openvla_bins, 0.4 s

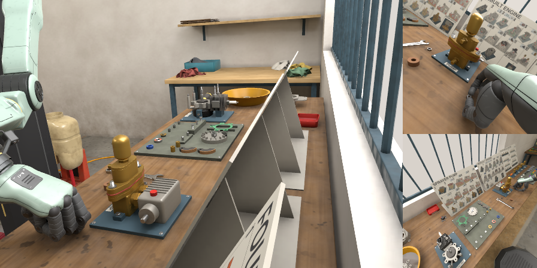R -262 194 621, 12 89 44, 98 -2 -22, 0, tips 23 41 128, 25 67 131, 8 53 78, -13 51 69. Base. Camera 363, -7 -95 -32

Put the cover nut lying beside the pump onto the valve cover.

128 125 127 128 128 128 0 128 128 128 128 128 128 128 128 128 128 128 128 128 128 128
